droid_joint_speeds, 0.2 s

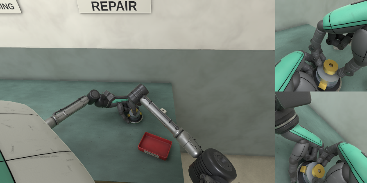R joints 62 29 -55 90 35 -75 40, 612 -92 64, 0 0 -100, 99 14 0, 33, tips 15 23 125, 23 70 125, 6 71 125, -10 40 66, -22 39 59. L joints 69 7 -65 39 109 -49 -11, 616 -82 14, -37 -60 -71, -85 52 0, 47, tips 15 -6 125, 15 -91 126, 6 -45 63, -10 -43 56, -22 -42 51. Torso joints 241. Base. Camera 41 -168 687, 75 8 -66, 8 -100 -2

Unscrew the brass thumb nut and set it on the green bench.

[-0.01, 0.04, 0.01, 0.01, 0.10, 0.09, -0.18, 0.75, 0.000, 0.019, 0.000, 0.000, -0.020, 0.000, 0.000, -0.020, 0.000, 0.000, 0.000, 0.000, 0.000, 0.000, 0.000, 0.00, 0.00, 0.00, 0.00, 0.00, 0.00, 0.00, 0.67, 0.000, 0.000, 0.000, 0.000, 0.000, 0.000, 0.000, 0.000, 0.000, 0.000, 0.000, 0.000, 0.000, 0.000, 0.000, 0.000, 0.000, 0.000, 0.00]
